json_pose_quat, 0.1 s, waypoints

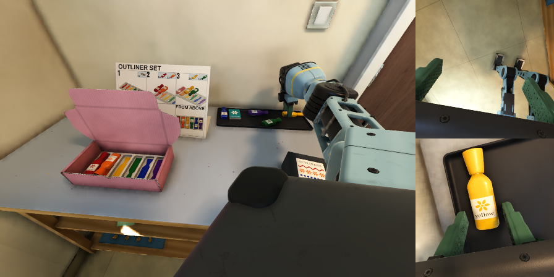R 294 -880 32, -19 -23 -96, -58 81 -8, 48. L 363 339 185, 0 0 -100, 0 -100 0, 110. Base. Head -52 40. Camera 188 -67 434, 48 -60 -64, -78 -62 0
{"right": {"position": [0.294, -0.880, 0.032], "rotation": [0.125, 0.299, -0.943, 0.081], "gripper": 0.048}, "left": {"position": [0.363, 0.339, 0.185], "rotation": [0.000, 1.000, 0.000, 0.000], "gripper": 0.110}, "base": [0.000, 0.000, 0.000], "head": [-0.901, 0.697]}

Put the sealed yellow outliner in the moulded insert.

{"right": {"position": [0.292, -0.881, 0.024], "rotation": [0.124, 0.299, -0.943, 0.081]}, "left": {"position": [0.363, 0.339, 0.186]}, "head": [-0.887, 0.696]}
